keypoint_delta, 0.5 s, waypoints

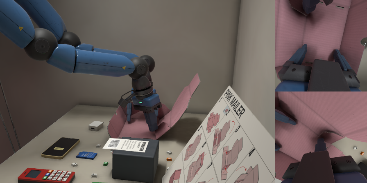R 66 399 1095, 28 96 7, 65 -13 -75, 0. L 29 414 1218, -4 93 -36, -99 0 11, 93. Base. Camera 1233, 1 24 97, 100 -3 0

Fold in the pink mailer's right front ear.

R441448482488503505483506501 L499507500495501500504501501 B500500500
